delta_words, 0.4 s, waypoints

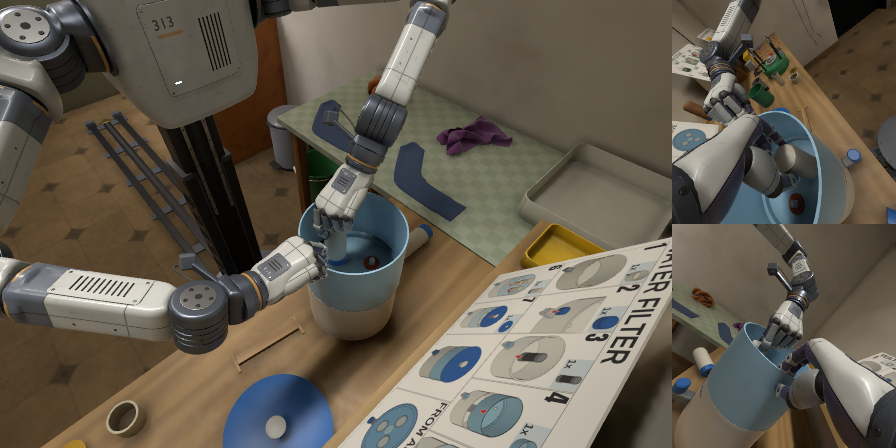R -49 514 350, 42 82 39, 60 -57 56, 0, tips 15 38 123, 24 53 125, 7 53 125, -10 43 56, -22 42 51. L -13 528 453, 0 100 0, 68 0 73, 26, tips 15 -18 124, 15 -72 125, 7 -45 63, -10 -42 56, -21 -42 51. Base. Camera 781, -2 75 66, 100 2 0

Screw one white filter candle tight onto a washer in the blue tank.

R up 1 ccw 1 close 1t503517493i498491496m499490494r500499500l501500500 L right 1 cw 32 close 15t502475494i503524493m500500500r500501501l500500500 B499500500
